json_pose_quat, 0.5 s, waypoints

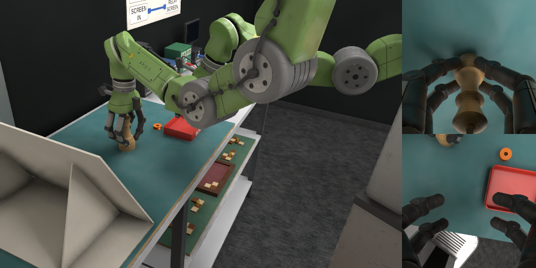R 439 105 928, 29 23 -93, 63 -78 0, 58, tips 18 -37 138, 18 37 138, -18 37 138, -18 -37 138. L 532 246 848, 0 0 -100, 33 -94 0, 14, tips 20 13 144, 18 -17 145, -18 -19 146, -18 20 146. Base. Camera -225 635 1352, 65 -58 -50, -63 -77 7
{"right": {"position": [0.439, 0.105, 0.928], "rotation": [0.062, -0.925, -0.329, -0.177], "gripper": 0.058, "thumb": [0.018, -0.037, 0.138], "index": [0.018, 0.037, 0.138], "middle": [-0.018, 0.037, 0.138], "ring": [-0.018, -0.037, 0.138]}, "left": {"position": [0.532, 0.246, 0.848], "rotation": [0.001, -0.986, -0.167, -0.002], "gripper": 0.014, "thumb": [0.020, 0.013, 0.144], "index": [0.018, -0.017, 0.145], "middle": [-0.018, -0.019, 0.146], "ring": [-0.018, 0.020, 0.146]}, "base": [0.000, 0.000, 0.000]}

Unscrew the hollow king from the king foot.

{"right": {"thumb": [0.018, -0.038, 0.138]}, "left": {"position": [0.531, 0.246, 0.848], "rotation": [-0.001, -0.991, -0.137, 0.002], "gripper": 0.032, "thumb": [0.019, 0.027, 0.147], "index": [0.018, -0.027, 0.147], "middle": [-0.018, -0.027, 0.147], "ring": [-0.018, 0.027, 0.147]}}
